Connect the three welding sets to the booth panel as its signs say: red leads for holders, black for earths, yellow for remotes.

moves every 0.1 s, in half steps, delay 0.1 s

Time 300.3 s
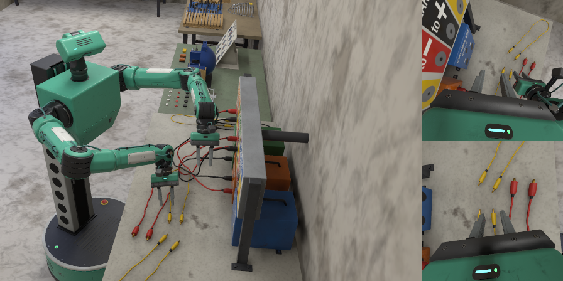C535 R472803555506586450400504495036e399726528 L506757562501587451400499496036e485722679

R508508507499518510500 L496516459500514500500
R503504505500510504500 L498510480
hold
hold
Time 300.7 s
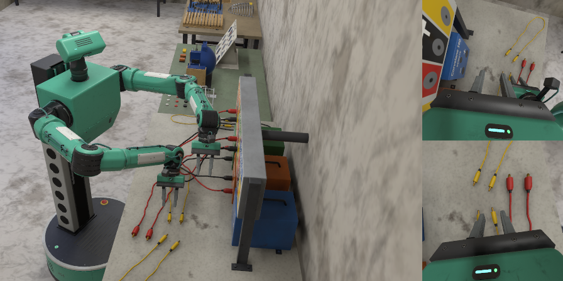C535 R473804556498586450400500504036e403727531 L506759556498587451400499502036e483725672

hold
R500524500500496500500
R499548498
R499564498500494500500
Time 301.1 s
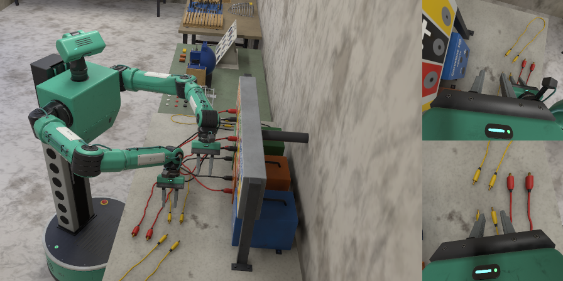C535 R473809556498586450400500502036e404730531 L506759556498587451400499502036e483725672

R500566500500494500500e509528504
R500560500500494500500 L496500502
R500546500500494500500
R498534501
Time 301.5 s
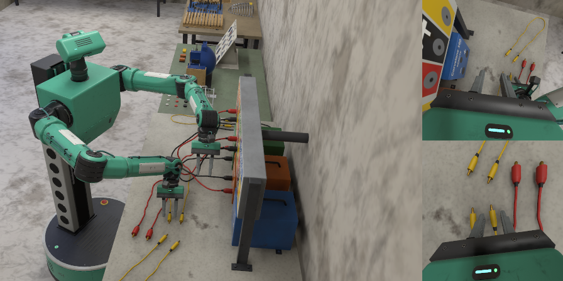C535 R473821556500586450400499498036e405736531 L506759556498587451400499502036e483725672

R498524501
R498512501
R498512501500500500465
hold
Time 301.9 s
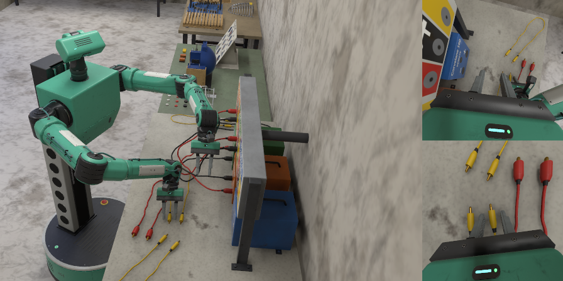C535 R473823556501586449400499497034e406737532 L506759556498587451400499502036e483725672

hold
hold
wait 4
R497486499 L496510500
R497458499 L491524500
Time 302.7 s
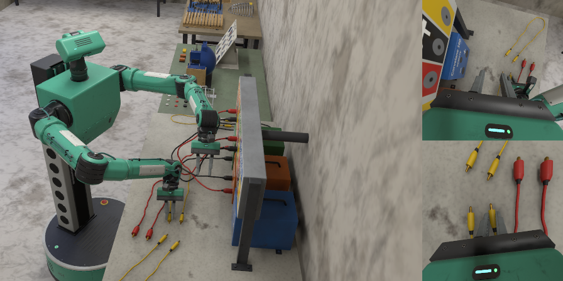C535 R473823556501586449400499497014e406737531 L506759556498587451400499502036e483725672

R496422502e484454491 L482538501
R490404510500496500500e483440493 L475550500
R478402523500488500500 L466572500e509528509
R465412532500482500500 L461590499499502498500e509534509
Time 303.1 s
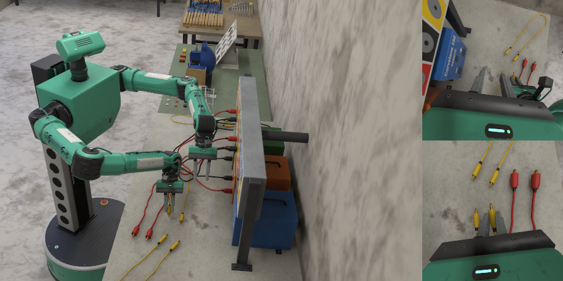C535 R472809556502587450400500496014e403729530 L503766556498587451400499502036e484728673

R452432542499478498500 L458598498e507542505
R442450547499476498500 L456598499497502499500e507548505
R437462543499476498500 L456598499e504544503
R439468535502480499500 L462590500
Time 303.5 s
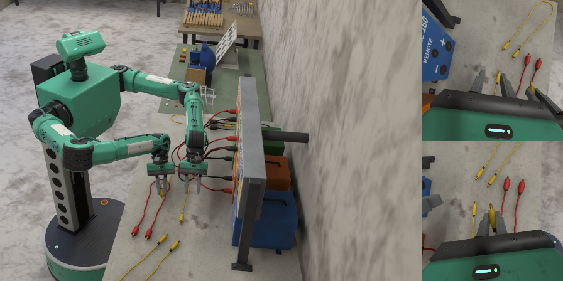C535 R463794565511586450402501480014e396719527 L494786555498587450400500503036e486736675

R447478524502484499500 L469574501500502500500
R460484515500488500500 L476554502
R478492510 L486530503
hold
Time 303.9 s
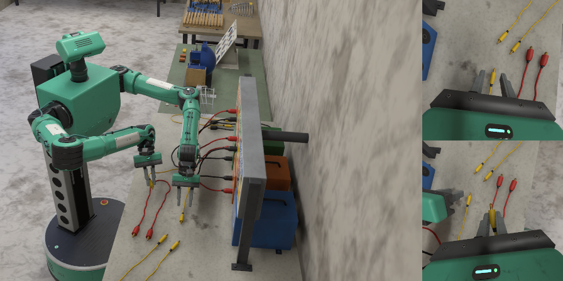C535 R452788570518586453406502467014e389716524 L487803555498586450400500504036e486744675

L498500501499500498500
R498502501
hold
hold
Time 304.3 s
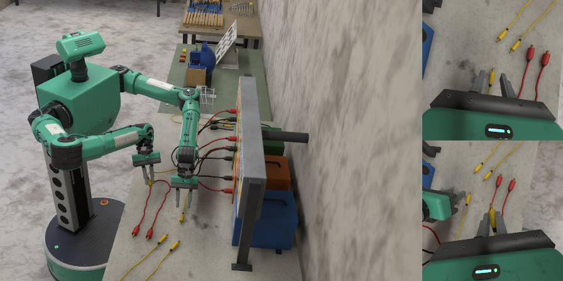C535 R452788570518586453405502468014e389716524 L487803555498586450400500504036e486744675

hold
L496522502
L495546503500502500500
L492564502500504500500e495532496
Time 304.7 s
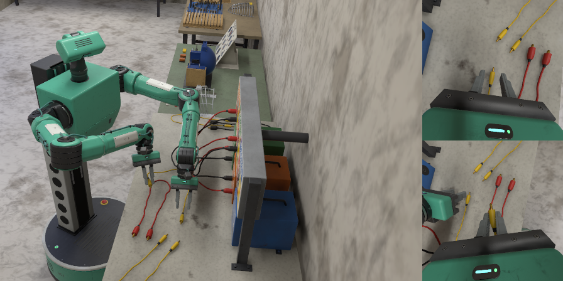C535 R452788570518586453405502468014e389716524 L486808555498586450400500505036e486747675

L494566501
L495558503
L496548505
L499532503
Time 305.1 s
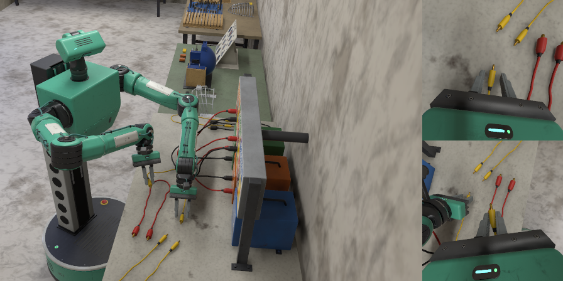C535 R452788570518586453405502468014e389716524 L486820555497586450400500506036e485753674

L498522501
L498510501
hold
L498508501502500499465
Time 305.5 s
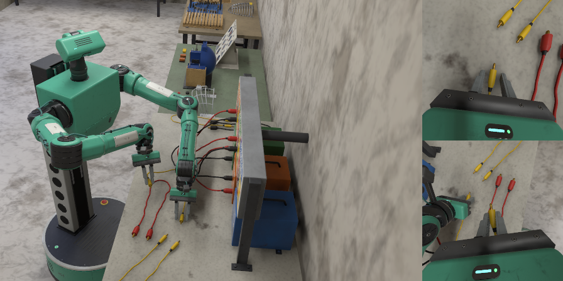C535 R452788570518586453405502468014e389715524 L486822555497586449400500506036e484755674

hold
hold
hold
hold
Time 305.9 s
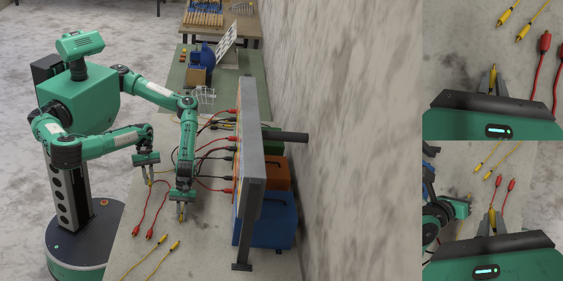C535 R451788570518586453405502468014e389716524 L485822555497586450400500506015e484755673

hold
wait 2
R501488502503496496500 L503482501
R502472504503492494500 L504452503e505468502
R502458504503488489500 L500418504500496500500e508448507
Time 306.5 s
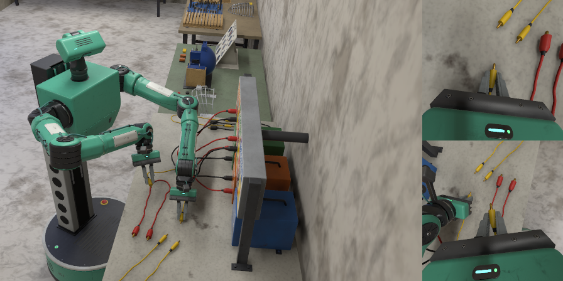C535 R452785570521586454406504465014e387715523 L486818555498587450400501506014e485752674

R501450506503484489500 L501400511498492501500e511438517
R507446505503482489500 L507392517498486501500
R511450508505482488500 L511394524500480500500
R516454509505482488500 L514394531500476500500
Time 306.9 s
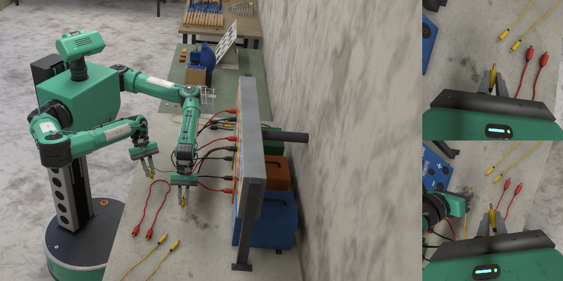C535 R454774571533586460412513454014e380711520 L487796558502586449400500496014e487738678

R522458511506480490500 L516396534500474500500e505430531
R531464515506478490500 L519400540500470500500e502426533
R539470518508478489500 L520400546500468500500e499424537
R547478520508478489500 L521404552501468502500
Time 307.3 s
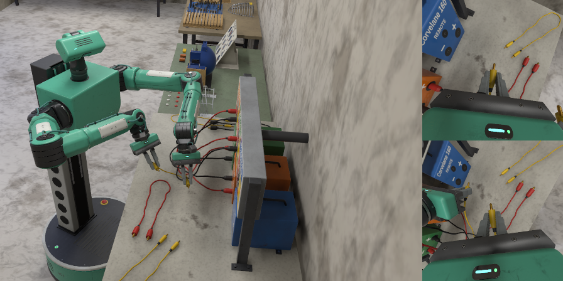C535 R460766574545584470421522442014e377711519 L491774566513586451403500475014e488722686

R555486522508476489500e508506502 L527406558501466502500
R562494526509474491500 L529414566500464500500
R565500528509474491500 L530424572500464500500
R568510529509472491500 L532440580500462500500e496454556
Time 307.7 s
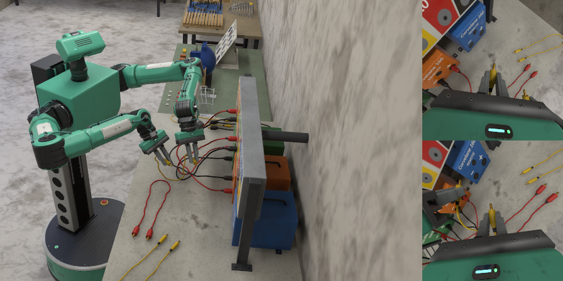C535 R471764578554583483433529432014e378712519 L497757578523586455411500454014e488713694

R571518530509472491500 L535458586500462500500e496458559
R568526529510472493500 L535474590500462500500e497470563
R568534529510472493500 L536484592500462500500e498480564
R567544527511472494500 L538494595501462502500e498486564
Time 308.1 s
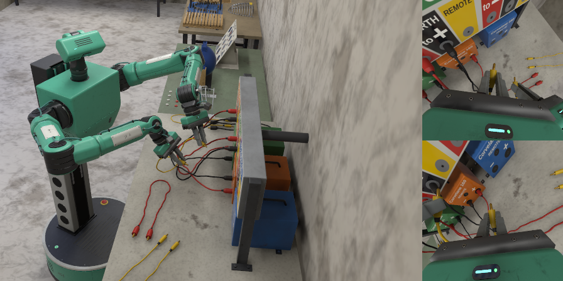C535 R488769585560580502452539421014e386720521 L505749598536586464430499429014e487703711

R565548528511472494500 L537500598501462502500e497490563
R564552529511474494500 L537508598502462499500e497496563
R560552531511474494500 L535512595502462499500e497500558
R559554529512472496500 L532516594500462500500e496502556
